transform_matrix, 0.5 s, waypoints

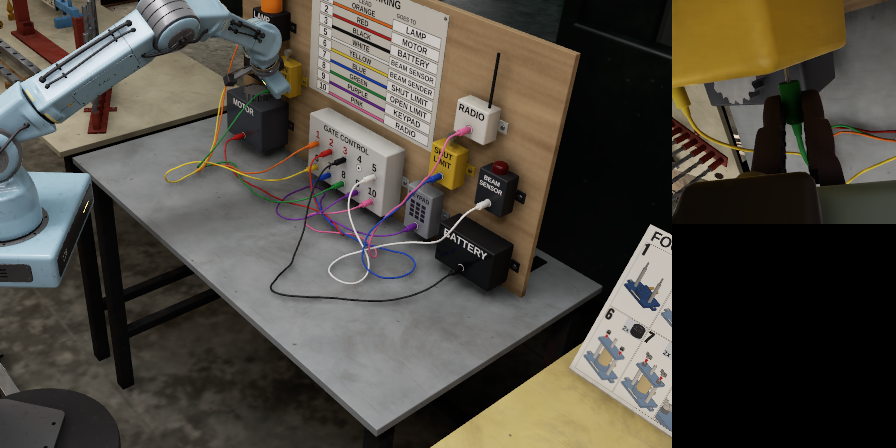R 568 502 209, 11 55 -83, 56 -72 -41, 12. Base. Camera 623 -1336 1004, 6 84 -55, 100 -4 5
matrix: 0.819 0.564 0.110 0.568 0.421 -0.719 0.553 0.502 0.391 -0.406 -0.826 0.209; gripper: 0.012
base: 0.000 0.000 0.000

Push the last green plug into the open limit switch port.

matrix: 0.818 0.564 0.110 0.582 0.421 -0.719 0.554 0.514 0.392 -0.407 -0.825 0.208; gripper: 0.000
